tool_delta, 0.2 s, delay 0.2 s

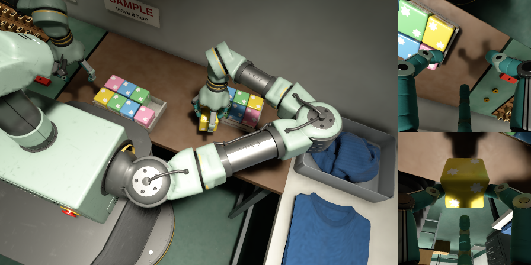R 105 755 419, -1 98 -18, 85 -9 -51, 61, tips 0 -39 147, 33 20 146, -33 19 146. L -332 741 564, 0 100 0, -83 0 -56, 69, tips 0 43 147, 37 -21 147, -37 -21 147. Base. Camera 907, 8 90 44, 100 -9 0

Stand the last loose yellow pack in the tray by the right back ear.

R497390482488506430496t500502500i499499500m500500500 L499500500500500500501t500500500i500500500m500500500 B500500500
